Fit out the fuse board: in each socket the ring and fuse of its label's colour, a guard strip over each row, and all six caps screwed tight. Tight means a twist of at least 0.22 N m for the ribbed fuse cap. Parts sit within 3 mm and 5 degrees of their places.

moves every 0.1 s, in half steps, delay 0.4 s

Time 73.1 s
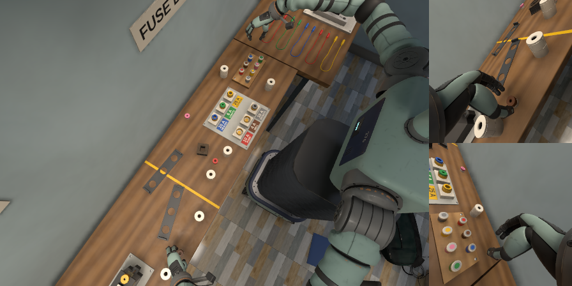C573 R551675426500600500400500503031t513517605i518561605m503561606e647638424 L478703210500600501566500425035t512484604i518437605m504437605e562650180

hold
hold
hold
hold
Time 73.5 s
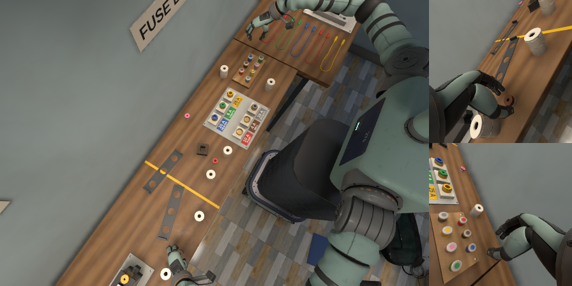C573 R551675426500600500400500503031t513517605i518561605m503561606e647638424 L478704211500600500566500425035t512484604i518437605m504437605e562651180

L503496501
L504496503
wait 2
L499504503
L497514504t500497500i500503500m500503500
L499516503t500495500i500505500m500505500
L502512499t500495500i500505500m500505500
L502506499t500495500i500505500m500505500
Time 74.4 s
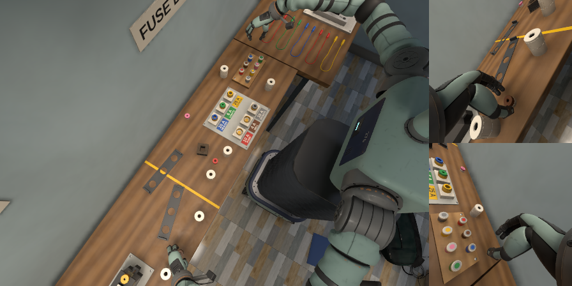C573 R551675426500600500400500503031t513517605i518561605m503561606e647638424 L478704211500600500566500425035t512484604i518437605m504437605e562651180

L503500501t500496500i500505500m500505500
Lt500496500i500505500m500505500
Lt500496500i500506500m500505500
Lt500501500i500506500m500505500
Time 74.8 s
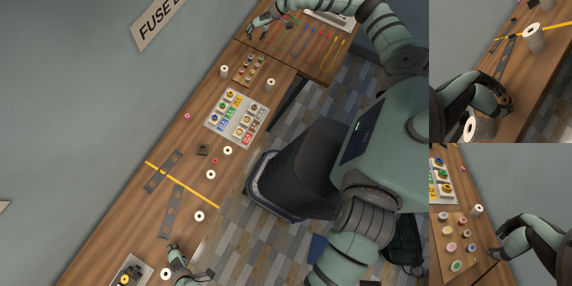C573 R551675426500600500400500503031t513517605i518561605m503561606e647638424 L477708211500600500566500425026t512480604i518441605m504441605e562653181

Lt500497499i500502499m500501499
Lt501490497i500505498m500502498
Lt502482495i500507497m500503498
L502494499t502482495i499509497
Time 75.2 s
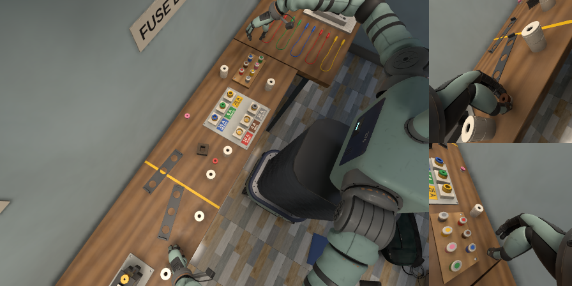C573 R551675426500600500400500503031t513517605i518561605m503561606e647638424 L477708211500600500566500425018t513477605i518446606m504446606e562653181

L503482501i499510496m500505498
L504464503t501485495
L509440513498500501500
L518422529
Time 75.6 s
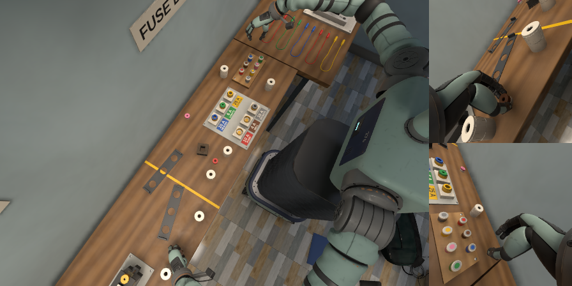C573 R551675426500600500400500503031t513517605i518561605m503561606e647638424 L477708211500600500566500425016t513476604i518447605m503447605e562653181

L531428554499500503500
L542448580499500503500
L547472593499500503500
L550488598
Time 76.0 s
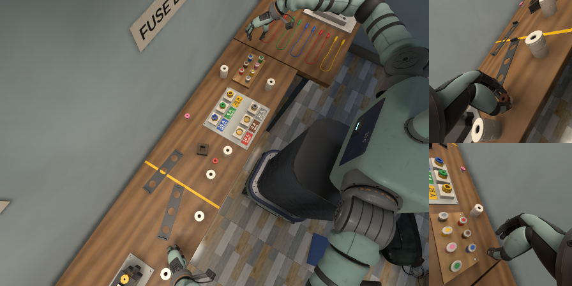C573 R551675425500600500400500503031t513517605i518561605m503561606e647638424 L479696214499600499566500425015t513475604i518447605m503447605e563645178

L552496599498500501500e483490507
L552498599e476494510
L550496598499502503500e469496514
L551496600e461506521
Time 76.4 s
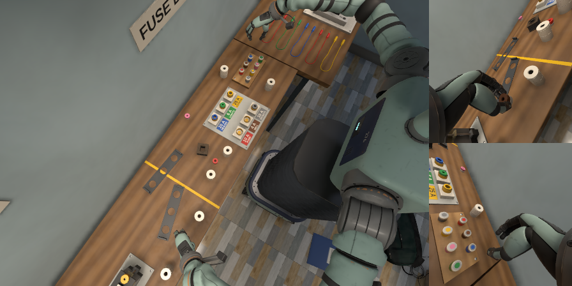C573 R551675426500600500400500503031t513517605i518561605m503561606e647638424 L487690231497600498566500425015t512475604i518447605m503447605e564638176

L552496599501500502500e455522531
L552498599499500503500e449540541
L551498600e446556551
L550496598
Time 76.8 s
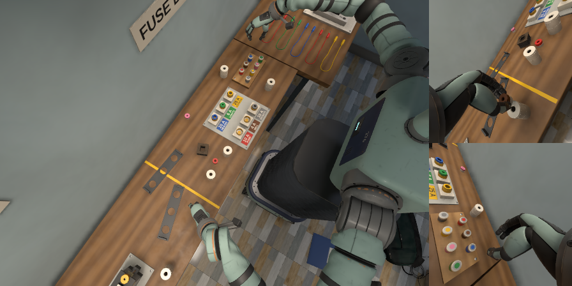C573 R551675426500600500400500503031t513517605i518561605m503561606e647638424 L498690253496600496566500425015t512475604i518447605m503447605e557637179

L550494598499500503500
L552496599
L552496599498502501500
L552496597498502501500
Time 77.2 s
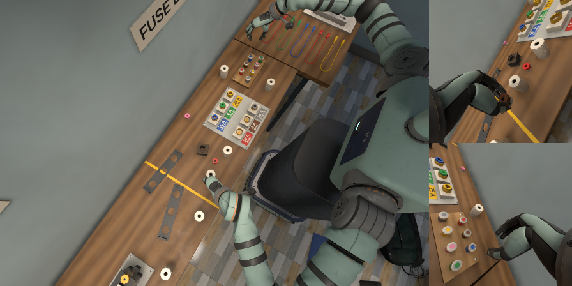C573 R551675426500600500400500503031t513517605i518561605m503561606e647638424 L509690274494600495566500425015t512475604i518447605m503447605e546648190

L552496597499500503500e466556620
L552496597e475550624
L551498595499500503500e482538625
L551498595e492528626
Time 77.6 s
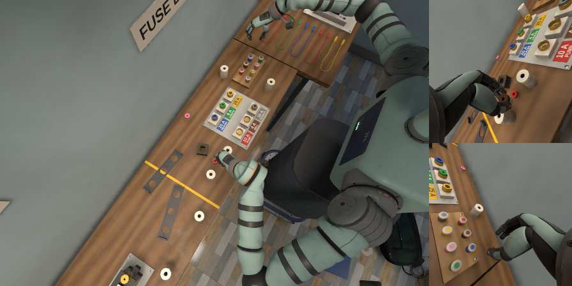C573 R551675426500600500400500503031t513517605i518561605m503561606e647638424 L520690296493599493566500425015t512475604i518447605m503447605e534661212

L551496595498500501500
L550496594499500503500
L545496585
L539498570500502500500
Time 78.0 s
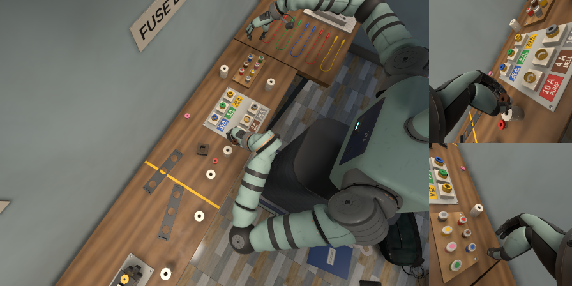C573 R551676426500600500400500503031t513517605i518561605m503561606e648638424 L531690318491599492566500425015t512475604i518447605m503447605e530670240

L527510547500500500500
L513522525501500502500
L506522508
L502518499
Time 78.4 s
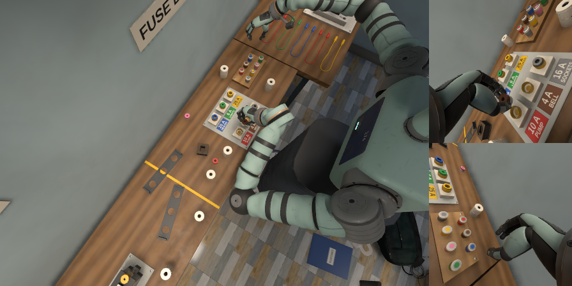C573 R551676426500600500400500503031t513517605i518561605m503561606e648638424 L541689339489599491566500425015t512475604i518447605m503447605e533671263

L501514497
L501512497
hold
hold
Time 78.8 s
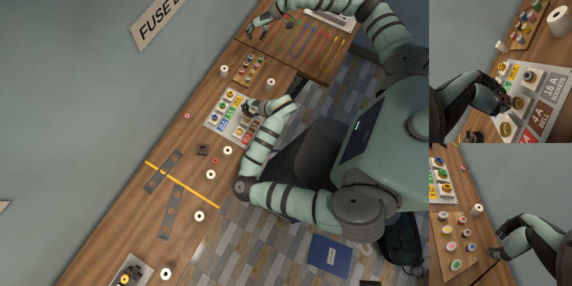C573 R551676426500600500400500503031t513517605i518561605m503561606e648638424 L544694344489599490566500425015t512475604i518447605m503447605e535673265

hold
hold
hold
L501498497
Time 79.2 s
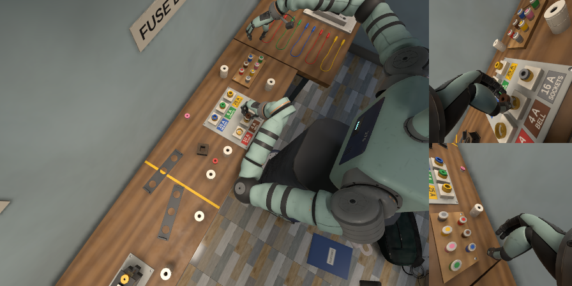C573 R551676426500600500400500503031t513517605i518561605m503561606e648638424 L544697344489599491566500425015t512475604i518447605m503447605e535673265

hold
L502502495499500503500
L503506494500500504500
L503506496500500504500
L501504497
L502502499
L504500498
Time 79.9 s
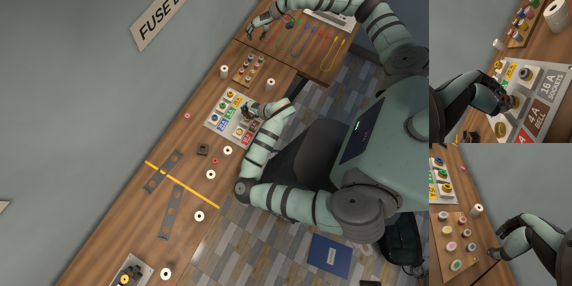C573 R551676426500600500400500503031t513517605i518561605m503561606e648638424 L544698344487599490566501425015t512475604i518447605m503447605e536674264

L503500496504500495500
L500502496509500491500
L496504493513500486500
L495506491514500484500
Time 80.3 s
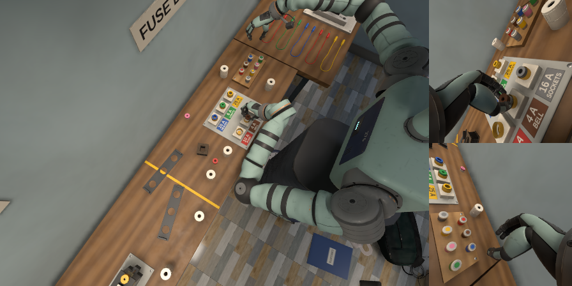C573 R551676426500600500400500503031t513517605i518561605m503561606e648638424 L544699344486599490566502425015t512475604i518447605m503447605e536674264

L497504495510500488500
hold
L501498497
hold
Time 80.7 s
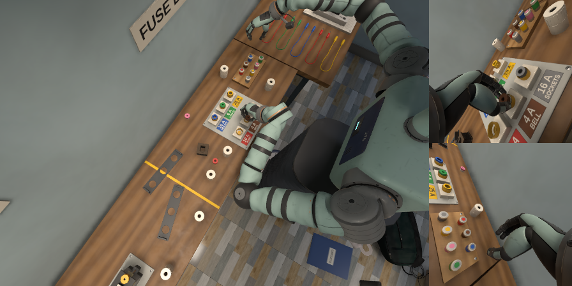C573 R551676426500600500400500503031t513517605i518561605m503561606e648638424 L544701343496600498566502425015t512475604i518447605m503447605e535675259

hold
hold
L501500497t500491497i500506498m501503499
Lt500498500i500501500m500501500
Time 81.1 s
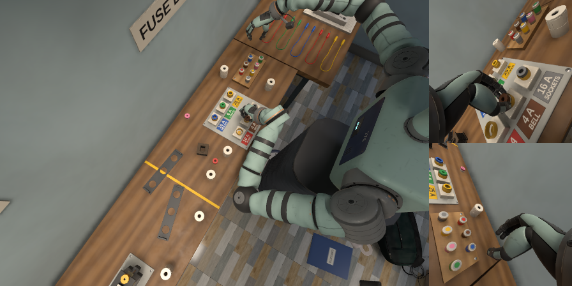C573 R551676426500600500400500503031t513517605i518561605m503561606e648638424 L544701343497600500566502425015t512475604i518447605m503447605e535675258

Lt500501500i500499500m500499500
Lt500501500i500498500m500498500
L501500497t500501500i500498500m500497500
Lt500502500i500497500m500496501
Lt500501500m500496501
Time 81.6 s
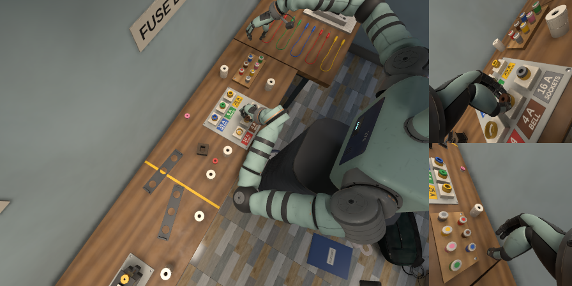C573 R551676426500600500400500503031t513517605i518561605m503561606e648638424 L544701343497600500566502425017t512477604i518447605m503447604e535675257

L501488497t500506500i500493500m500489501
L501476497500496500500m500487501
L492462489500488500500i500495500m500493501e494490506
L481454474502478499500m500499500e493490499
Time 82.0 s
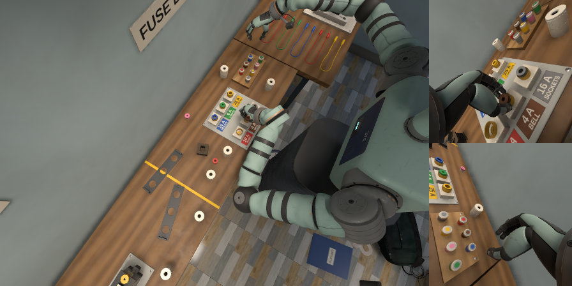C573 R551676426500600500400500503031t513517605i518561605m503561606e648638424 L544701343497600500566502425022t512479604i518444605m503446604e535675257

L469464455502472499500m500502500
L459484440500468500500
L453494432500466500500
L450498431500464500500
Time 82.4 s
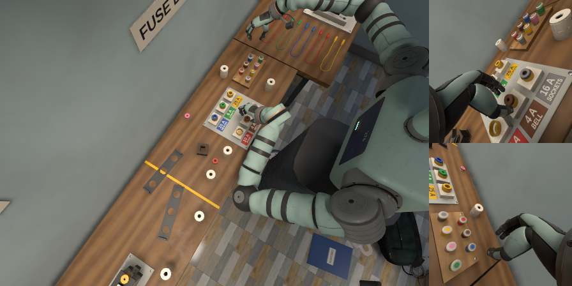C573 R551676426500600500400500503031t513517605i518561605m503561606e648638424 L542694341498600500573502431035t512484604i518438605m503435605e534674258

L450498431500464500500
L450498431500466500500
L450498431500466500500
L450498431497464499500e502494456
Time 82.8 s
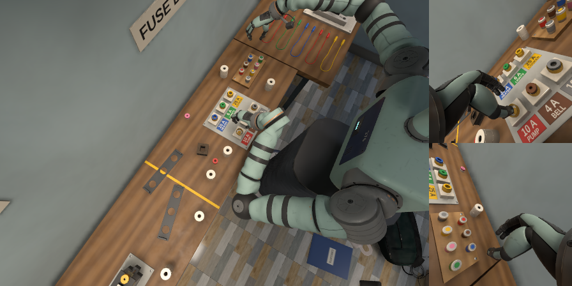C573 R551676426500600500400500503031t513517605i518561605m503561606e648638424 L533692329499600501586501449035t512484604i518437605m503437605e534675248

L451498433497464499500e500492457
L451500433500466500500
L456510438500468500500
L463522447500468500500
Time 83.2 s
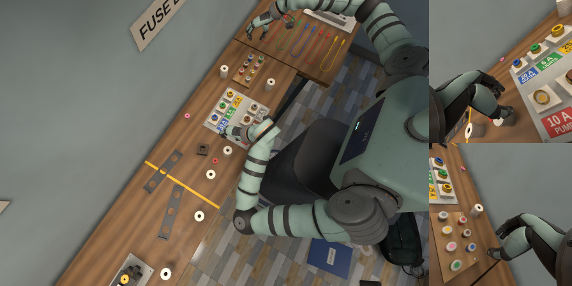C573 R551676426500600500400500503031t513517605i518561605m503561606e648638424 L522692314499600501596501473035t512484604i518437605m503437605e535675237

L477530465500474500500
L489532483498482501500
L497528495498490501500
L501520497
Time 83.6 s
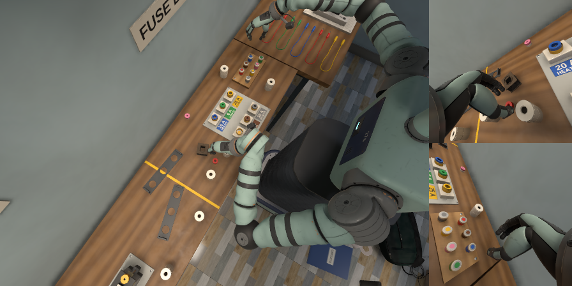C573 R551676426500600500400500503031t513517605i518561605m503561606e648638424 L511694301500600500600500499035t512484604i518437605m503437605e536674228

L502514499
L502510499
L502506499
hold
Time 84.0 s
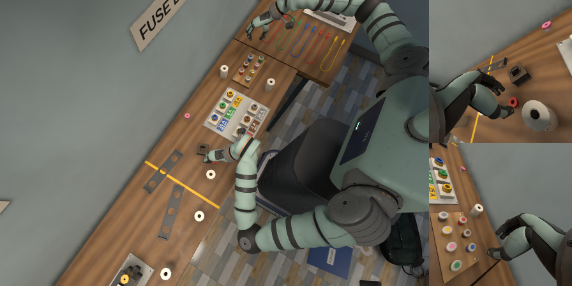C573 R551676426500600500400500503031t513517605i518561605m503561606e648638424 L509701297500600500599500511035t512484604i518437605m503437605e538676227

hold
hold
hold
L501506497
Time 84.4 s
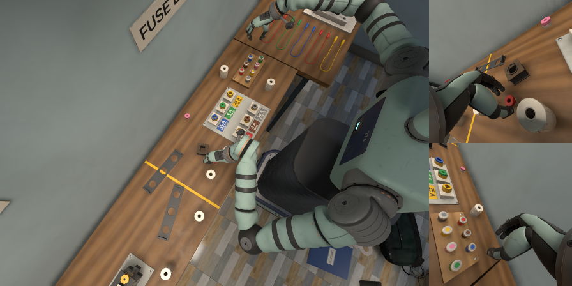C573 R551676426500600500400500503031t513517605i518561605m503561606e648638424 L509704298500600500599500511035t512484604i518437605m503437605e539677227

L501516497t501497500i500502500m500502500
L501516497t501495500i500504500m500505500
L502512499
L502506499t500496500i500504500m500504500
Lt500496500i500504500m500504500
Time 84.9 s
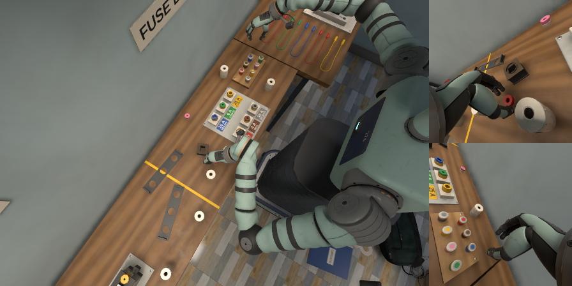C573 R551676426500600500400500503031t513517605i518561605m503561606e648638424 L509706297500600500599500511033t512483604i518438605m503438605e539677227

Lt500496500i500504500m500504500
Lt500496500i500504500m500504500
Lt500496500i500504500m500504500
Lt500501500i500499500m500504500
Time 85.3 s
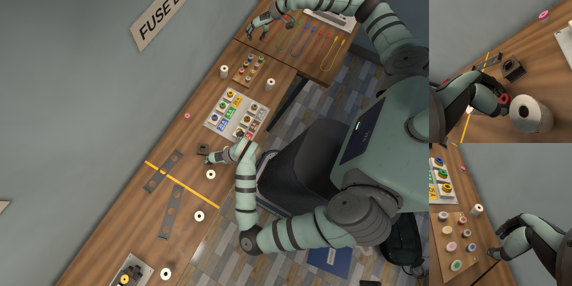C573 R551676426500600500400500503031t513517605i518561605m503561606e648638424 L509708298500600500599500511024t513479604i518443605m503443605e539677226

Lt500499500i499500500m501500500
Lt500493498i500504499m500501499
Lt501487497i500508498m500502499
Lt501489497i500506498
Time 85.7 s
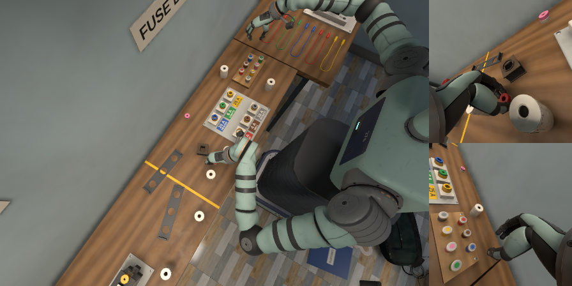C573 R551676426500600500400500503031t513517605i518561605m503561606e648638424 L509708297500600500599500511018t513477605i518445605m503447605e539677226

L501498497t501489497i499507498m500504499
hold
L501498497t501489497i499508498
hold
